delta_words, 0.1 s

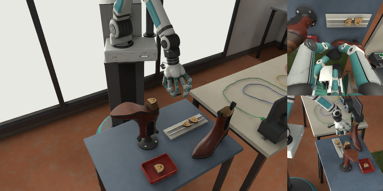R 165 656 869, 18 95 -24, 89 -26 -37, 87, tips 0 -34 147, 25 -6 151, 34 48 147, -36 50 147, -25 -5 151. Base. Camera 951, 0 62 79, 100 0 0

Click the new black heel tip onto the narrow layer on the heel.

R left 27 up 21 near 14 tipaway 1 ccw 15 tipleft 7 close 1t500500500i486501495m500500500r500499500l515501494 B500500500
